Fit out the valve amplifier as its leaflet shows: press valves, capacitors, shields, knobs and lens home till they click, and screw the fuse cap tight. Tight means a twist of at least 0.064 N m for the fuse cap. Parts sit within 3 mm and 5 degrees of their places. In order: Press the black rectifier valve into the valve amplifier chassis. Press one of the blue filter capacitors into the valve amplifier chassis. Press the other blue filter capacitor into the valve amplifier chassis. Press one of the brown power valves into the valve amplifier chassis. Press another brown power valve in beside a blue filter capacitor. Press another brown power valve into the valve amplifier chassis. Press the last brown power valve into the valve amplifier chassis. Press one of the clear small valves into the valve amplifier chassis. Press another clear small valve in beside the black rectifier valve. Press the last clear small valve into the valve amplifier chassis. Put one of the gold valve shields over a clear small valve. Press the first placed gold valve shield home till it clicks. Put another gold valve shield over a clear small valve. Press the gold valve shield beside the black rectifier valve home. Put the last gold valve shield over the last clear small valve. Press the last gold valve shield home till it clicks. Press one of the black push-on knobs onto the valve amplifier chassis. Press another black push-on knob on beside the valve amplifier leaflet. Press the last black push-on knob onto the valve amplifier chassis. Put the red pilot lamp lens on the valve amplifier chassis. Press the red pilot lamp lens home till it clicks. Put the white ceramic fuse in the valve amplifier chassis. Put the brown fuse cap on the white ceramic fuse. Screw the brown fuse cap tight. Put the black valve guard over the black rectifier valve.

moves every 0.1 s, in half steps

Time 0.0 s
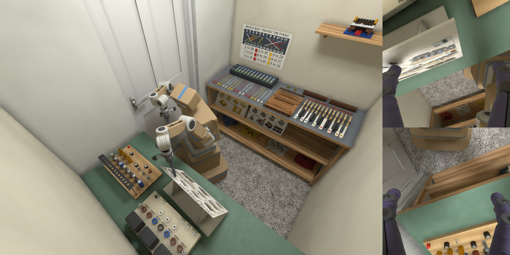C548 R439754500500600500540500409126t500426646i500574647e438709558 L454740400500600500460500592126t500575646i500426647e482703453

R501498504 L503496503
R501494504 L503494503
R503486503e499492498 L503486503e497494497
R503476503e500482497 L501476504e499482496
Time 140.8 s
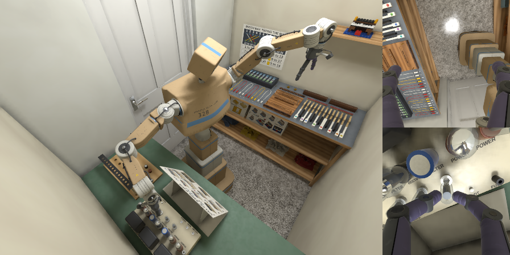C548 R435766344500600500468500595014t500486645i500516646e409678386 L651645481500600500421500439126t500575646i500426647e596614499

R499498503
hold
R499508503501500502500
R500518500
R500522500503500501500
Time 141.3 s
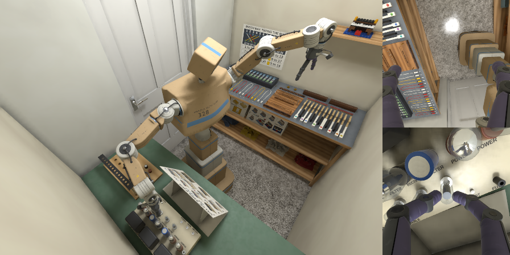C548 R435768344499600501468499595014t500486645i500516646e410679386 L651645481500600500421500439126t500575646i500426647e596614499

R499520503
R500518504
R500516504
R500516504
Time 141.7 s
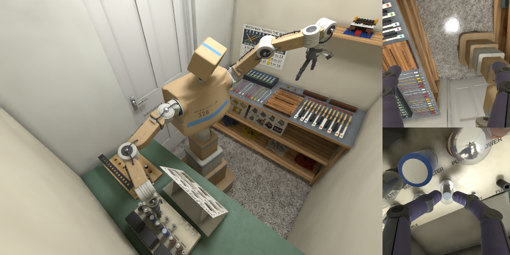C548 R435772344500600502468498595014t500486645i500516646e411681385 L651645481500600500421500439126t500575646i500426647e596614499

R501520502
hold
R499510503
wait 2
R499506503t500511495i500482493
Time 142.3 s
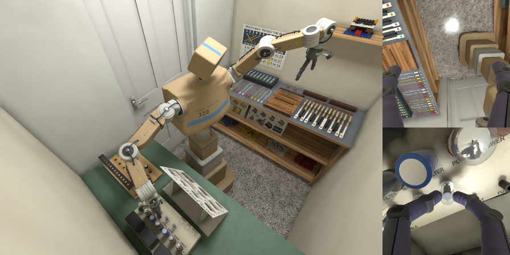C548 R435774344499600501468498595014t500486645i500517646e412682385 L652646481500600500421500439126t500575646i500426647e596614499

R499502503t500501500i500499500
R499498503t500498500i500502500
R499496503t500496500i500503500
Rt500492500i500506500
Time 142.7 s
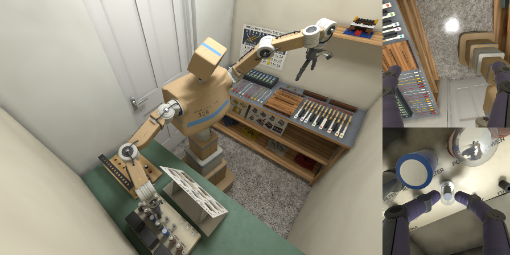C548 R435774344499600502468498595021t500483645i500520646e412682385 L651645481500600500421500439126t500575646i500426647e596614499

Rt500492501i500506500
Ri500504500
hold
hold
Rt500499500
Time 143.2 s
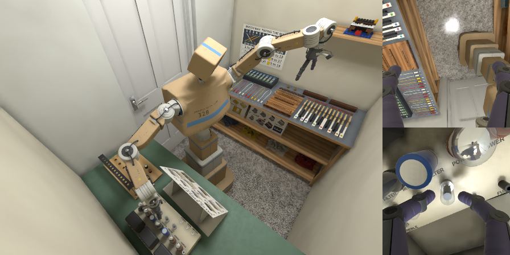C548 R435773344499600502468498595032t500476646i500525646e411681385 L651645481500600500421500439126t500575646i500426647e596614499

R499488503
R500476504
R496456509
R488438520500504500500
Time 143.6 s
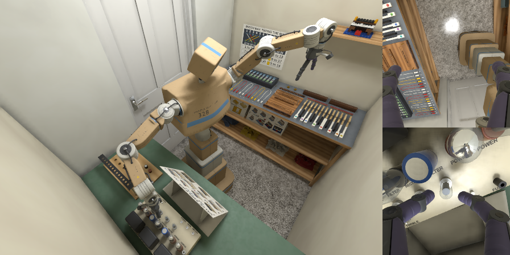C548 R434768345499600501468499595033t500475646i500525646e410680386 L651645481500600500421500439126t500575646i500426647e596614499

R473444543500508500500
R454472568500512500500
R441496586501514502500t500497500i500503500
R435506594500514500500
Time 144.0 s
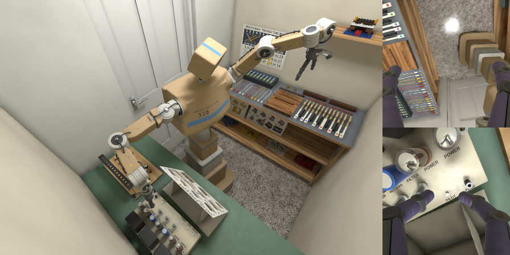C548 R425763359499600501476499597036t500474646i500526646e399673395 L651645481500600500421500439126t500575646i500426647e596614499

R435508593502516499500e443468574
R439506592502516499500
R441506591500516500500
R437506593500516500500
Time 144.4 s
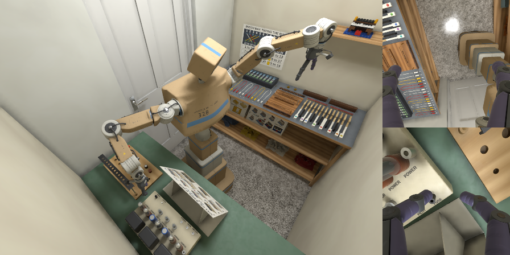C548 R412765377499600501487499599039t500472646i500528646e388666411 L651645481500600500421500439126t500575646i500426647e596614499

R436506591499516498500e473470579
R436506591499514498500e476474584
R438506590499514498500e483478581
R438506590500516500500e490478577
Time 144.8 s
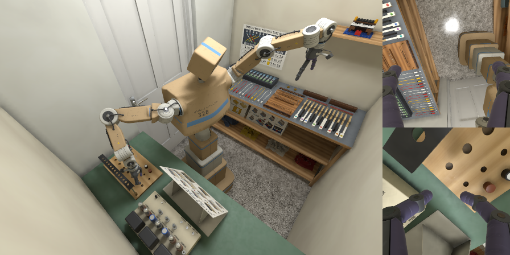C548 R398767395499600500498500600039t500472646i500528646e383659429 L651645481500600500421500439126t500575646i500426647e596614499

R437506593500516500500e493480580
R439506592500514500500e497486582
R438506590500514500500
R436508591500516500500e507482562
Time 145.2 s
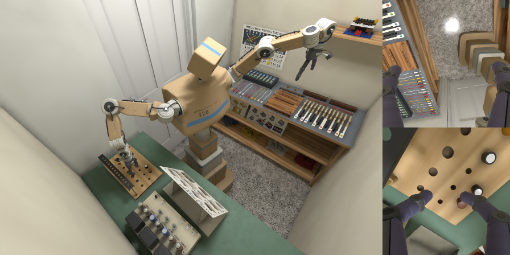C548 R385769414500600500509500600039t500472646i500528646e382656446 L651645481500600500421500439126t500575646i500426647e596614499

R438506590500516500500e510470537
R438506590500516500500e511466517
R438506590500516500500e509470504
R442506584498514501500e506484508
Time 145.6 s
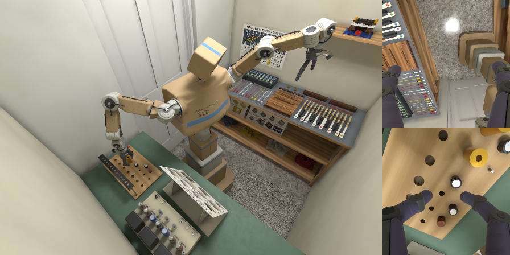C548 R372771432500600501521499598039t500472646i500528646e384650451 L651645481500600500421500439126t500575646i500426647e596614499

R450504573498512501500
R459502561500510500500
R471500544500506500500
R482500527500504500500
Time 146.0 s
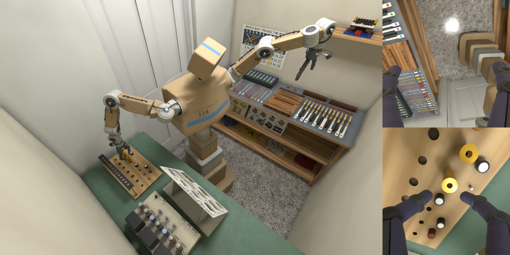C548 R364772443500600500526500596039t500472646i500528646e385651455 L651645481500600500421500439126t500575646i500426647e596614499

R492500515
R497498508
R499498503
hold
hold
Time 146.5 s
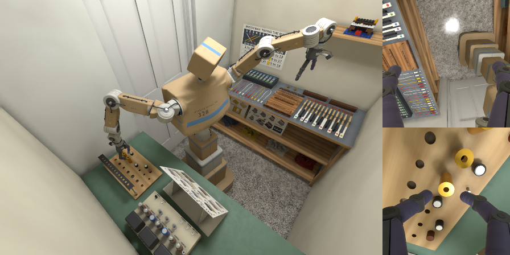C548 R363772444500600500527500596039t500472646i500528646e385651456 L651645481500600500421500439126t500575646i500426647e596614499

R501508502
R500520500
R498528501
R499530503t500504500i500496500e493532508
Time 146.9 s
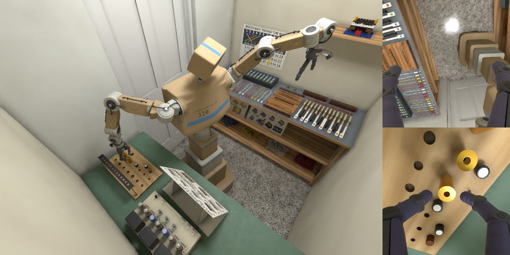C548 R363777444500600500527500596039t500472646i500528646e384655456 L651645481500600500421500439126t500575646i500426647e596614499

R501524502e496528513
R501514502t500504500i500496500e498522514
R501506502t500504500i500496500e499510503
Rt500504500i500496500
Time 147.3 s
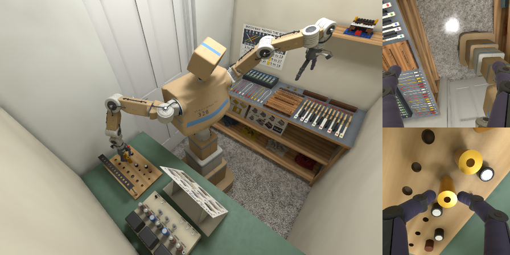C548 R363780444500600500527500596028t500478646i500523646e383659458 L651645481500600500421500439126t500575646i500426647e596614499

Rt500504500i500496500
Rt500504500i500496500
Rt500501500i500499500
Rt500514494i500478491
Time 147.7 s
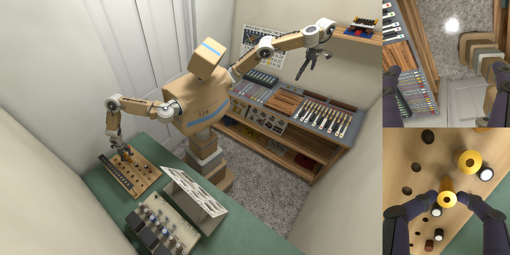C548 R363780444500600500527500596024t500480646i500521647e383659457 L651645481500600500421500439126t500575646i500426647e596614499

R501494502t500528485i500459476
R501482502t500537477i500449462
R503464501i500451464
R511440495497498499500t500533480i500454468
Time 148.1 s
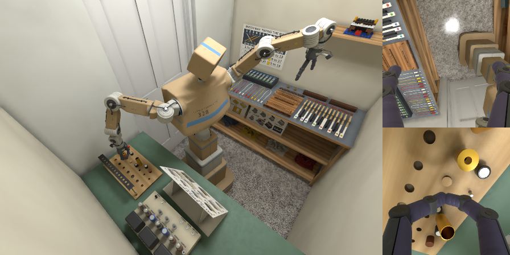C548 R363776443500600500527500596000t500494640i500503639e384656457 L651645481500600500421500439126t500575646i500426647e596614499

R523424484497496499500t500524485i500467477e520424481
R547440465494492496500t500492506i500508508e517430453
R544474468495492496500t500493506e508462458
R523494484t500496504i500505505
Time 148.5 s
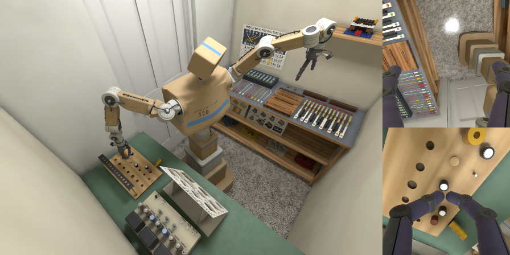C548 R371766438501600498523502597004t500488645i500509646e387643451 L651646481500600500421500439126t500575646i500426647e596614499

Rt500501502i500499502
Rt500504500
Rt500505500i500495500
Rt500505500
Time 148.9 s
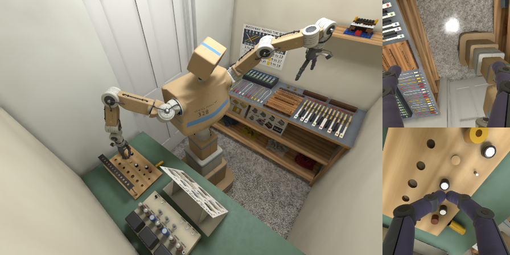C548 R371766437502600498522502597000t500492646i500506647e387643451 L651645481500600500421500439126t500575646i500426647e596614499

Rt500514493i500479489
Rt500526484i500463474
Rt500519489i500471482
Rt500511494i500481490
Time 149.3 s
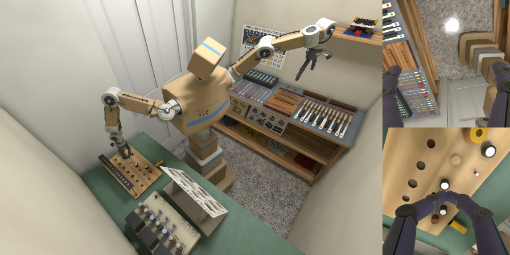C548 R371766437502600498522502597000t500495645i500505646e387643451 L651645481500600500421500439126t500575646i500426647e596614499

Rt500504497i500490495
Rt500500499i500497498
R503498501t500500499
R514498497
R529496490e503490479
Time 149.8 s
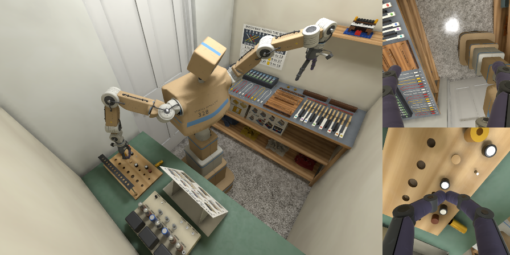C548 R372766437502600498522502597000t500492645i500505646e387643451 L651645481500600500421500439126t500575646i500426647e596614499

R554496479i500497499e504486464
R577498470
R592498464
R594498464
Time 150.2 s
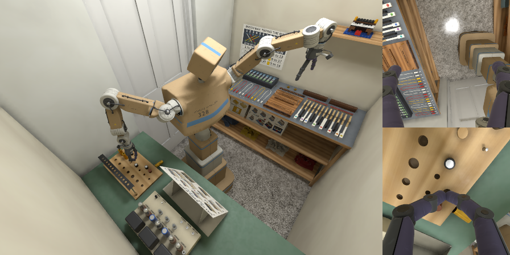C548 R386766431501600498523502597000t500492645i500505646e388641444 L651645481500600500421500439126t500575646i500426647e596614499

R592498464
R585498468
R570496474
R553498480t500502499
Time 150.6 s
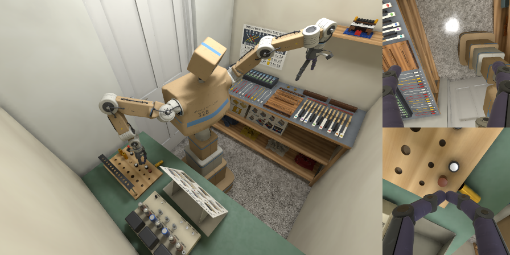C548 R403766424501600498523502597000t500492645i500505646e387642436 L651645481500600500421500439126t500575646i500426647e596614499

R537498488
R521498494
hold
R503498501
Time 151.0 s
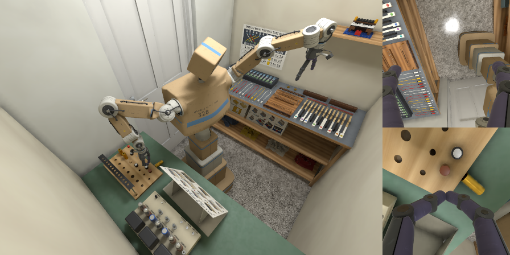C548 R408766422502600498523502597000t500492645i500505646e387644432 L651645481500600500421500439126t500575646i500426647e596614499

hold
hold
B499501499
B495504495
B488511487
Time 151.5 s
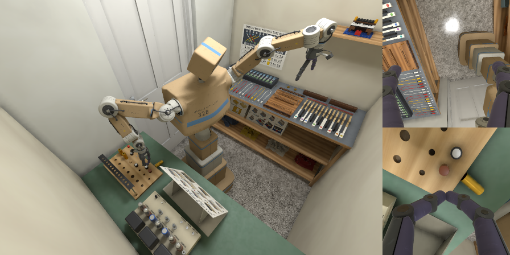C548 R408766423502600498523502597000t500492645i500505646e387644434 L651645481500600500420500439126t500575646i500426647e596614500

B479519477
B471526469
B464533462
B460538456
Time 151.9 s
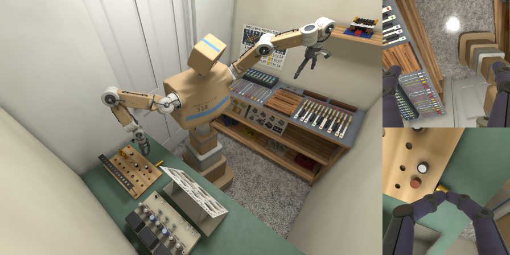C548 R404766446501600497531502595000t500492645i500505646e384644459 L651645484500600500416500446126t500575646i500426647e598614508

Rt500503499 B457541452
B455542451
Ri500496498 B455542451
L500498503 B457540453
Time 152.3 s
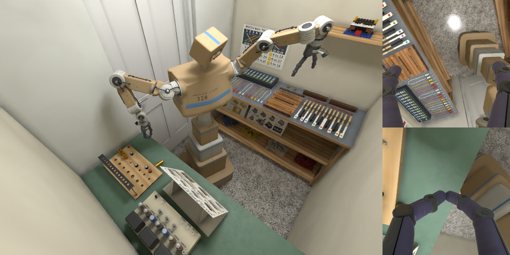C548 R402766485501600497544502590000t500492645i500506646e384644500 L652645489500600500409500458126t500575646i500426647e602614519

Rt500502499 B461536458
Ri500496499 B466531464
B474524472
B482517481
